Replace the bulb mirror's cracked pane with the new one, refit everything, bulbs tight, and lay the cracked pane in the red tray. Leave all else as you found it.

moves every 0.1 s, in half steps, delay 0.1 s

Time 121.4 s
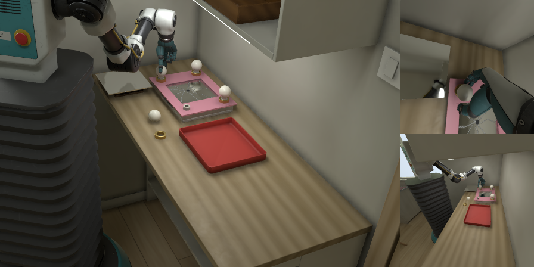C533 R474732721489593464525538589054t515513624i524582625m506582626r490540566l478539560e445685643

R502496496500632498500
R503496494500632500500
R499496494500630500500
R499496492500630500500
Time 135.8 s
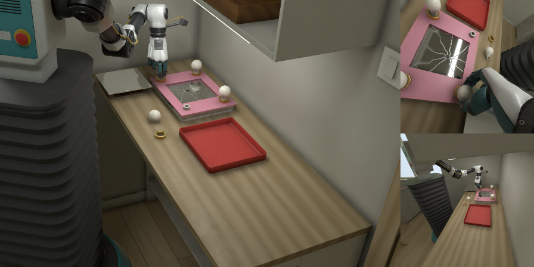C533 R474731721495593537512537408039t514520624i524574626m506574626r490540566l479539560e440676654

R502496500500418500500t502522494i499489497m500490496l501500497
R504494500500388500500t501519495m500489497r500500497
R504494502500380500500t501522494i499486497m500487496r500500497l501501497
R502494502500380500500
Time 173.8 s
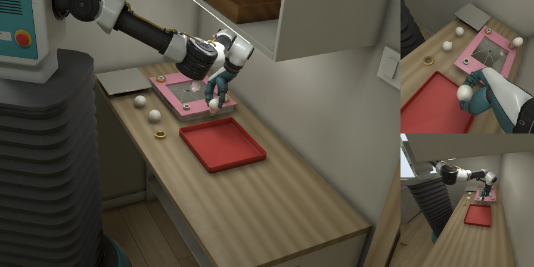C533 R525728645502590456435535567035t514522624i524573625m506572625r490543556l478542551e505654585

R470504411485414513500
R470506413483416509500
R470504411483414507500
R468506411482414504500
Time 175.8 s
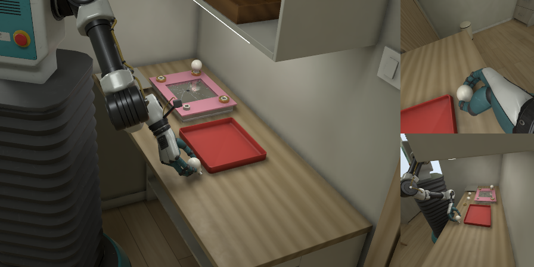C533 R507745581571569515493528404038t515520624i524574625m506573625r490543556l478542551e459668535

R488514505t500499500i500502500m500502500
hold
R496498502t500487500i500513500m500513500r500498504l501498502
R498494500t500488500i500510500m500511500l500499503
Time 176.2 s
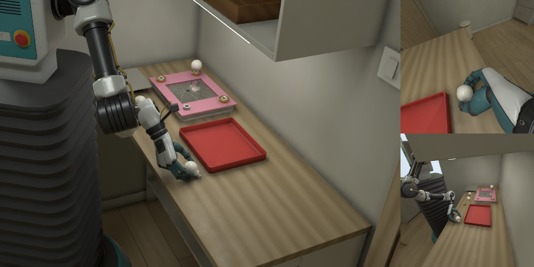C533 R505748582571569515493528404041t515519624i524576625m506575625r490543556l478542551e455671535

Rt500491500r500498507l501498506
Rr500500504l500499503
Rr500500504
Rl501499503
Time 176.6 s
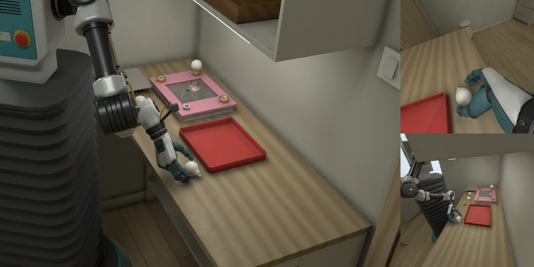C533 R505747582571569515493528404062t515508624i524585625m506586625r490541562l478540556e456670535

Rr500500502l501499503
Rr500500502
Rl500500502
R498498504r500499501
R499498506
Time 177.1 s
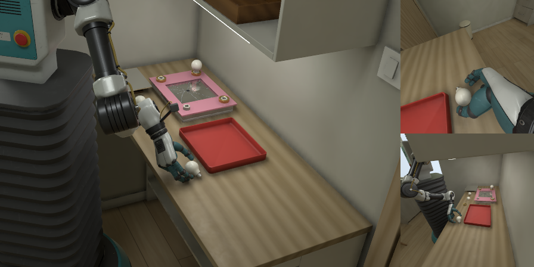C533 R505747582571569515493528404062t515508624i524585625m506586625r490541565l479539559e456670535

Rr500499501
hold
R498498502
hold
R498490500
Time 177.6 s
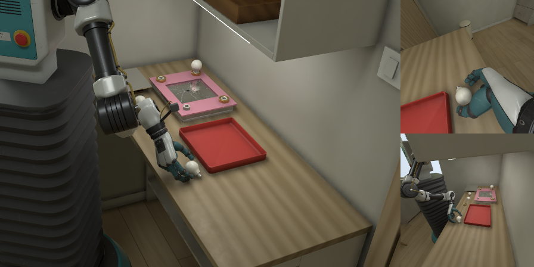C533 R505748582571569515493528404062t515508624i524585625m506586625r490540566l479539560e456671535

R496458496
R495430493t500501500i500499500
R495426493t500507500i500496500m500497500r500500499l500500499
R496444496t500501500i500499500m500499500r499500500
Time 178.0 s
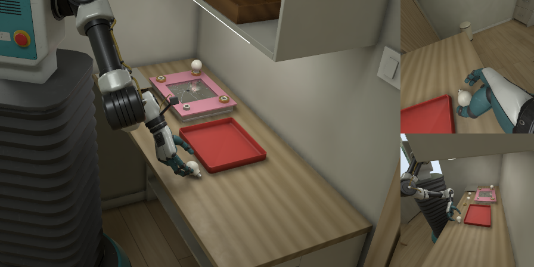C533 R504738581571569515494528404060t515509624i524584625m506585625r490540566l479539560e463662532

R498468498t500509499i499495500m500495499r500500499
Rt500499500i500500501m500499500r500500501l500500501
Rl500500501
Ri500502500
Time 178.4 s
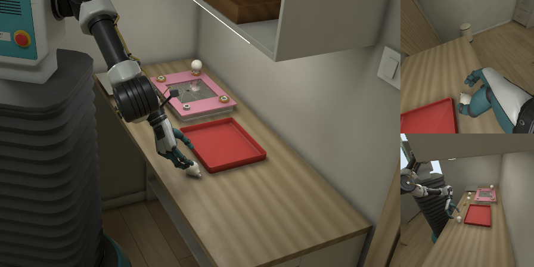C533 R504734580571569515493528404056t515512624i524583626m506583625r490540566l478539560e468657532

hold
B504503500
Rr500500499 B514510500
B527519500
B538528501
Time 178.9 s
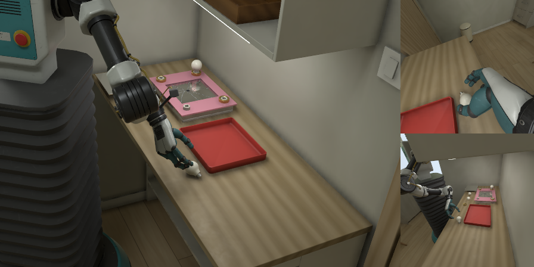C533 R503734583571569515493528404057t515511624i523583625m506583625r490540566l478539560e464658538

B545533501
B547534501
B544531500
B534525500
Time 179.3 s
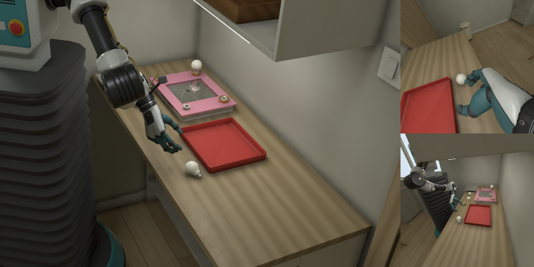C533 R492733606571569515494527404057t515511624i523583625m506583625r490540566l478539560e454658558

B522516500
B509507500
hold
hold
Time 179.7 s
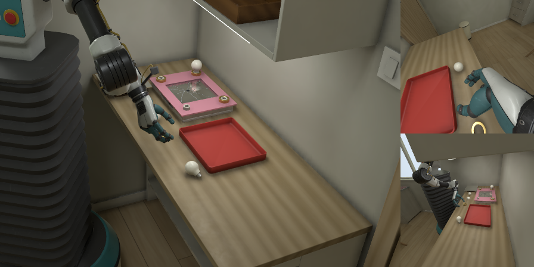C533 R487734614571569515494527404057t515511624i523583625m506583625r490540566l478539560e452657564

hold
hold
hold
R495496508
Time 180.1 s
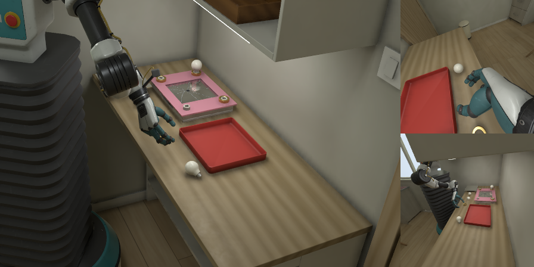C533 R488734612571569515494528404057t515511625i523583625m506583625r490540566l478539560e451658564

hold
hold
hold
hold
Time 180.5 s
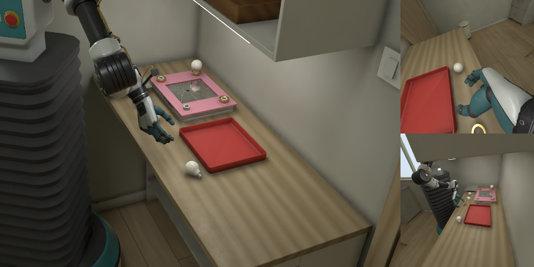C533 R488734613571569515494528404057t515511624i523583625m506583625r490540566l478539560e451657564

R506496527502524502500
R513494551503548506500
R522492570503562508500
R524490570503564508500
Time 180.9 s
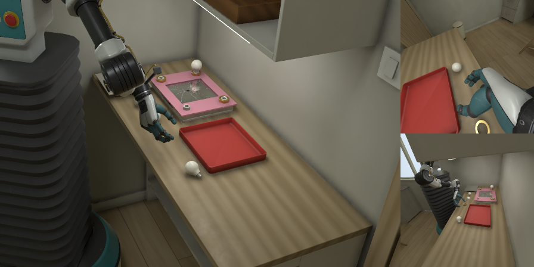C533 R489734618571570503475529408057t515511625i523583625m506583625r490540566l478539560e465659576

R522490566503564508500
R520488566505568507500
R523488574507578507500
R530486587511588507500
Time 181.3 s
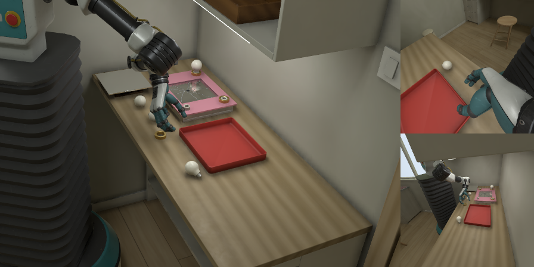C533 R494732629563574476437529428057t515511625i523583625m506583625r490540566l478539560e484651597

R534488591514592505500
R536488592514592503500
R534488587514590501500
R536488586514590499500
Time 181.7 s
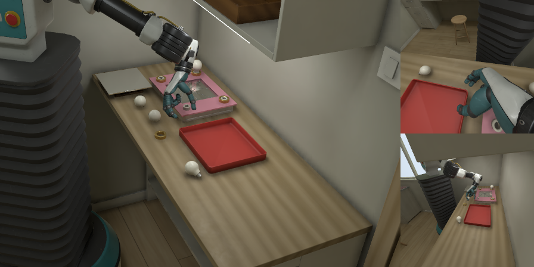C533 R500731645537579451407531480057t515511624i523583625m506583625r490540566l478539560e486654610

R535488581512590497500
R535488581512592495500
R535488581513590493500
R535488577511588489500
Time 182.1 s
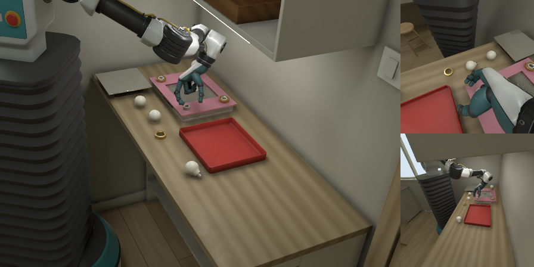C533 R505729661505583444414532539057t515511625i523583625m506583625r490540566l478539560e487656618

R533488577509588489500
R531488575507590487500
R525488575505590486500
R516488570503590484500
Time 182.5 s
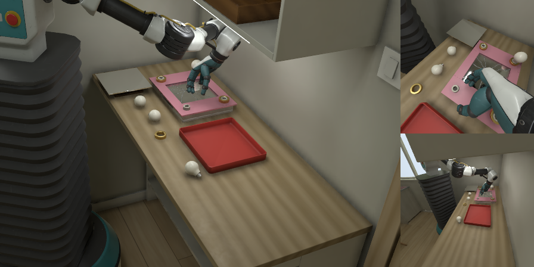C533 R511727677479586454454533582057t515511625i523583625m506583625r490540566l478539560e488653620

R508488569501592484500
R500490564499590486500
R496490562497584486500
R495490558495582488500
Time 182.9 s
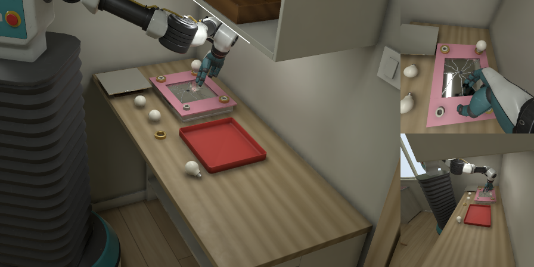C533 R513726691464589471511535593057t515511625i523583625m506583625r490540566l478539560e491647616

R493490560495582488500
R493490558493582489500
R490490563493586491500
R492490566491588493500
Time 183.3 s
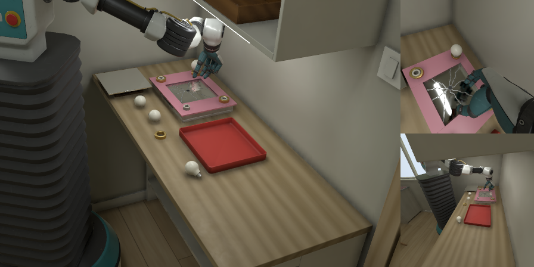C533 R512724703460591488560536572057t515511625i523583625m506583625r490540566l478539560e486657617

R492490568489592493500
R492490566486592495500
R492490568486592497500
R490490567486592501500
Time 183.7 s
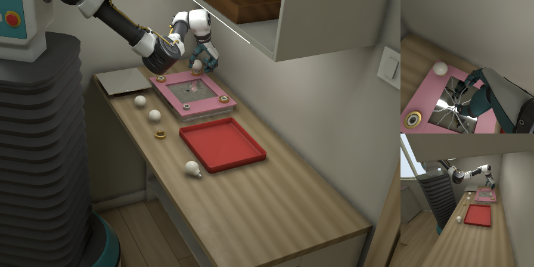C533 R511723716462592507591536521057t515511625i523583625m506583625r490540566l478539560e471678636

R490490567486590503500
R488490567486592505500
R490490565488588505500
R488490561489586505500
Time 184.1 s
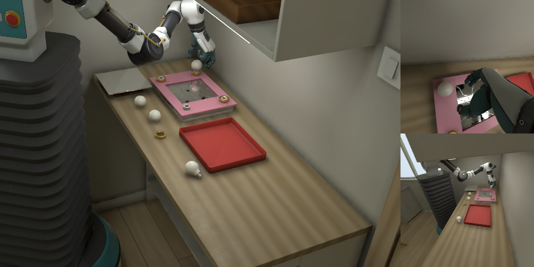C533 R510721730468592520585538463057t515511625i523583625m506583625r490540566l478539560e459678664

R492490545491566505500
R492492523496536504500
hold
hold
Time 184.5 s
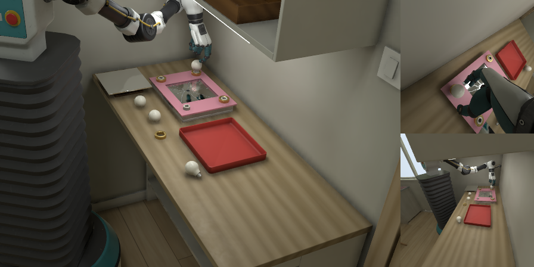C533 R509720739474593527564537433057t515511625i523583625m506583625r490540566l478539560e455670677

hold
R498496498
hold
R498496498
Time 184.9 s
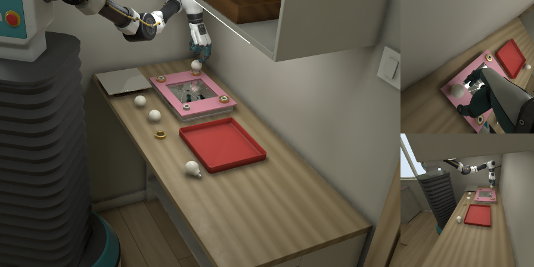C533 R509720738474593527564538433057t515511625i523583625m506583625r490540566l478539560e455670677

R498496496
hold
hold
hold
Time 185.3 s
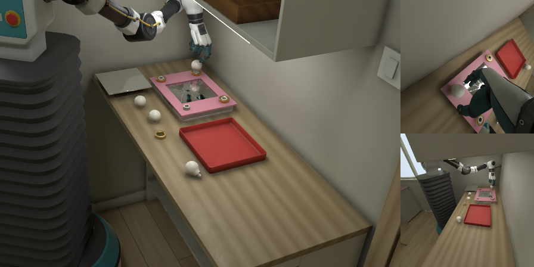C533 R509720738474593527564538433057t515511625i523583625m506583625r490540566l478539560e455671677

R498520502t500501500i500499500
R500546504
R497564506t500505500i500497500m500498500l500500499
R499558508i500495500m500495500
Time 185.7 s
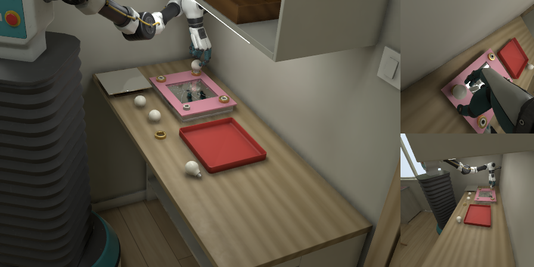C533 R509728739474593527564538433055t515512625i523582625m506583625r490540566l478539560e454670679

R498536504t500512500i500488500m500488500
R498512500500500498500t500511500i500488500m500488500l501500500
R498498498500498498500t500503500i500498500m500499500
R496496498500490498500t501513497i499496499m500496498r500501498l501500499
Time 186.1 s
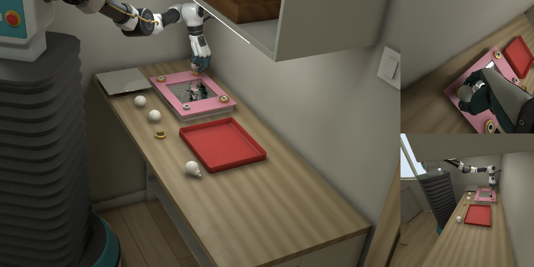C533 R510733740474593527564537433038t515520625i524573626m506574626r490540566l479539559e453668681

R498496500500452500500t502526492i499490497m500490496r500500497l500500497
R500496502500412500500t502531490i499485496m500485495l501500497
R502494502500386500500t500528490i499485496r500500497
R500494502500378500500t497530490i498481496m500483495r500500497l501501497
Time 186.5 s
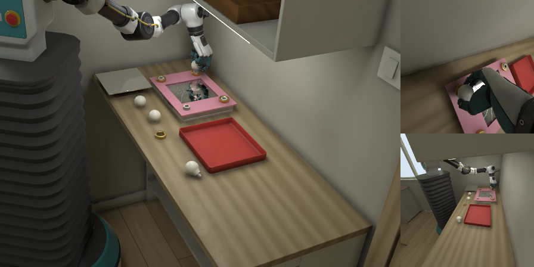C533 R509733740464593512588538470034t522524624i523573625m506573625r490540563l479539557e454672677

R500494504500376500500t494530490
R498494504500376500500r500500497
R496494502500376500500i499483495r500500497l500500498
R496494500500380500500t497528490i499485496m500485495l500500498
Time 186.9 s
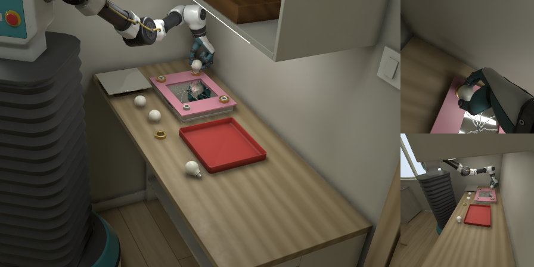C533 R509733740467592481581538544034t517523624i524572626m506573625r491540559l479540554e457673673

R494494499502384500500t497527491i499486496m500486495r499501498
R494494499502382500500t497525492i498487497l500501499
R494494497502384500500m500487496
R496494498500386500500r500501499l500501499
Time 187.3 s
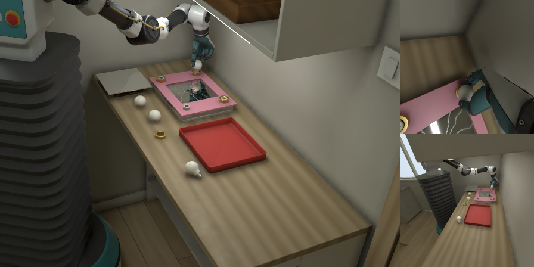C533 R509733740489592464527538589034t516523624i524572625m506573625r490541557l479541552e459670674

R496494496500390500500
R496494496500392500500
R496494496502408500500t498516496i499492498m500492498
R498494498502446500500t500503500i500499500m500498500
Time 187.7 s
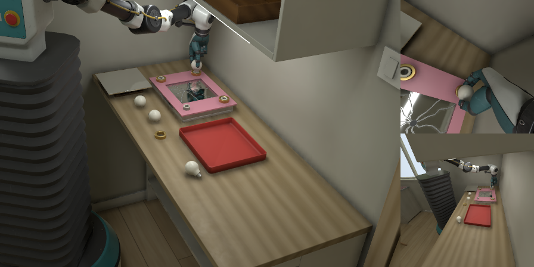C533 R509733740515592465463538585035t517523624i524572625m507573625r490541557l479541551e460662681

R500494498t500498500i500502500m500502500
Rt499496500i500504500m500504500
Rt498492500i499507500m500508500r500499502l500499501
Rt498489500i499509500m500509500
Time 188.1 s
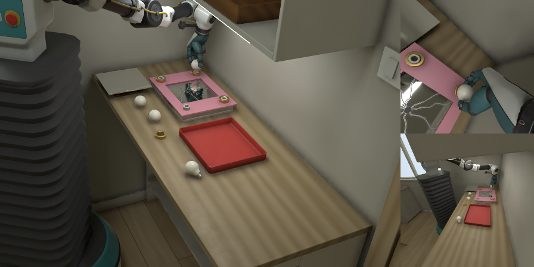C533 R510733740518593467456538582044t517518624i524577626m507578625r490541557l478541551e460660682

Rt498493500i499506500m500504500r500499506l500498505
Rt499497500i500502500r500500504
Rr500500503
R496496496500514500500t500501500r500500502l501500502
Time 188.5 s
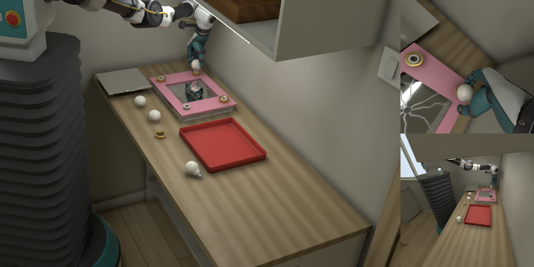C533 R510733740518593467456538582055t515511624i524582626m507582625r490540562l478539556e460660682

R496496498500550500500r500500502l501500502
R498494496500584500500r500500502
R500494496500602500500r500500502l500500502
R502494496500606500500r500500502
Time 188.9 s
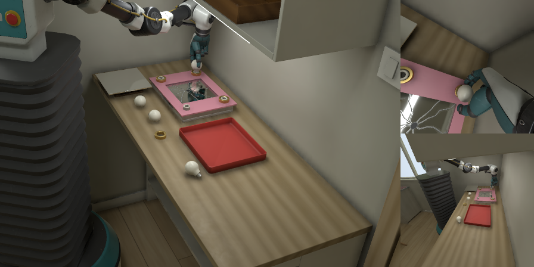C533 R509733740502593462496538593055t515512624i524582626m507582625r490540564l479539558e460668676

R502496496500612500500
R500496498500616500500l500500501
R500496496500618498500
R500496496500620498500
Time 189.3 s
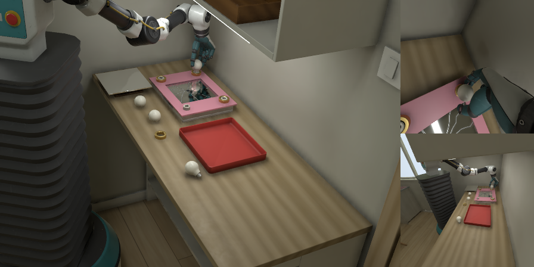C533 R509733740475593471561538570055t515512624i524582626m507582625r490540566l479539560e458673672

R501496492500622500500
R501496492500622500500
R499496492500622500500
R497496494500622498500
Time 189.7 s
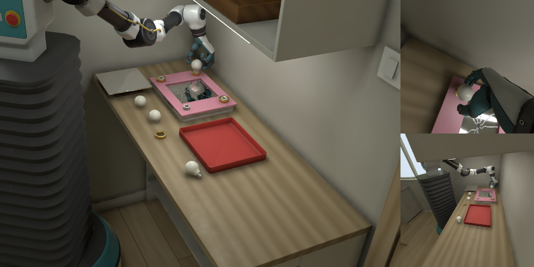C533 R509733740462592498592538504055t515512624i524582626m507582625r490540566l478539560e455674674

R497496494500624498500
R495494493500622498500t500501500i500499500m499499500
R495496493500594500500t500512500i500488500m499488500
R496494496500548500500
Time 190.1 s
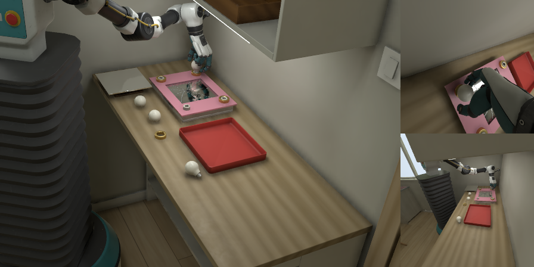C533 R509733740472593525570537439050t515514625i524579626m506579625r490540566l478539560e453669680

Rt500511500i500489500m500489500
Rt500501499i500499499m500500499l500500499
R496494500500470500500t501510497i499495498m500496497r500500498l501501498
R498494504500426500500t502520494i498491497m500492496r500500497l501500497
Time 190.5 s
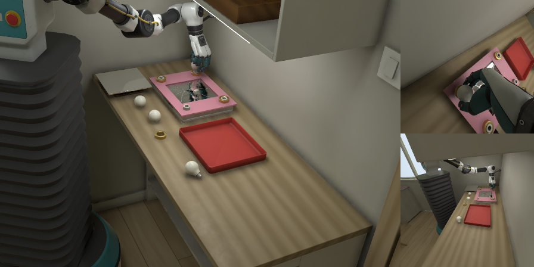C533 R509733740472593525569538438037t516521624i524574625m506574625r490540565l479539559e453669680

R500494504500390500500t501521494i498488497m500489496l501501497
R500494504500380500500t501522494i498485497m500486496r500500497
R500494504500378500500r500500497l500500498
R498494504500378500500l500500498
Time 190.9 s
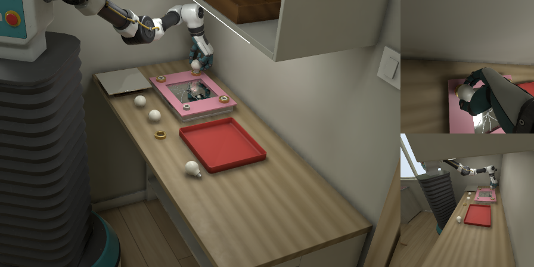C533 R509733740462593499593538501035t516523624i524573625m506573625r490540562l479540556e455673675

R496494504502376500500r500500497l500500498
R494494503502376500500
R492494503502380500500i499486497m500488496r500501497l500501498
R492494501500382500500
